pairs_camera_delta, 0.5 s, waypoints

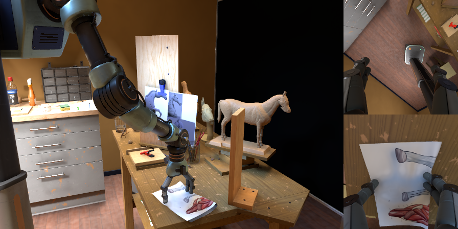R 23 307 1025, 3 97 26, 81 -18 56, 96, tips 0 -57 145, 12 55 147, -12 57 146. L -687 -341 1246, 1 97 25, 90 10 -42, 126, tips 0 75 145, 12 -74 147, -12 -74 147. Camera 1353, -1 -97 -25

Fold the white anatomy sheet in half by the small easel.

R: position x=+4 y=+1 z=+2 rotation rx=-0.2 ry=-0.2 rz=+0.2 grip=-21 thumb thumb_x=+0 thumb_y=+7 thumb_z=+1 index index_x=+0 index_y=-5 index_z=+1 middle middle_x=+0 middle_y=-5 middle_z=+1 | L: position x=+1 y=+0 z=+0 rotation rx=+0.1 ry=+0.0 rz=+0.0
